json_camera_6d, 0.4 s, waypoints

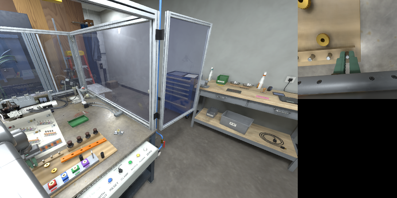R -712 408 692, 0 91 42, -67 31 -67, 8. Base. Camera 707, 0 -91 -42
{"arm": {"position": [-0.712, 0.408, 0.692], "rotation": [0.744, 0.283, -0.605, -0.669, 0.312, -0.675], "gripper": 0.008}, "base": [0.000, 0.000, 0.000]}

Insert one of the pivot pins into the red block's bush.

{"arm": {"position": [-0.707, 0.386, 0.682], "rotation": [0.744, 0.278, -0.607, -0.668, 0.313, -0.675], "gripper": 0.000}, "base": [0.000, 0.000, 0.000]}
